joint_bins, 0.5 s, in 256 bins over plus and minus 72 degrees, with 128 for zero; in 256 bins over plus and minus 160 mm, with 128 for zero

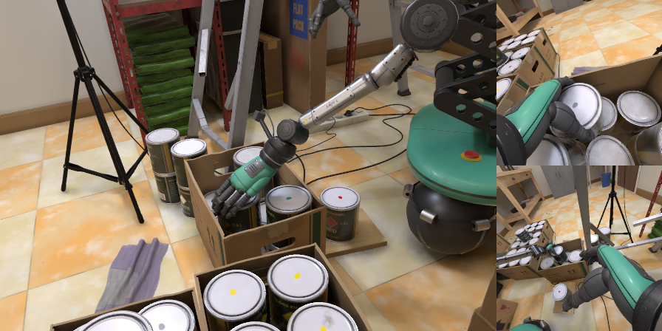R joints 27 34 -25 120 63 -55 26, 465 -12 542, -33 68 -65, 93 37 -8, 96, tips 15 -12 123, 21 106 124, 4 106 125, -13 107 122, -28 104 102. L joints 40 19 -5 42 -17 -19 86, 595 428 226, 29 -19 -94, -55 -84 0, 96, tips 15 3 124, 22 -117 116, 3 -116 119, -13 -113 118, -28 -111 98. Torso joints 15. Camera 235 1125 791, 37 -77 -52, -92 -39 -8

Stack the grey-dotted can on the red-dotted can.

128 128 128 128 128 128 128 255 128 128 128 128 128 128 128 128 128 128 128 128 128 128 128 123 132 123 139 134 121 129 238 128 128 128 128 128 128 128 128 128 128 128 128 128 128 128 128
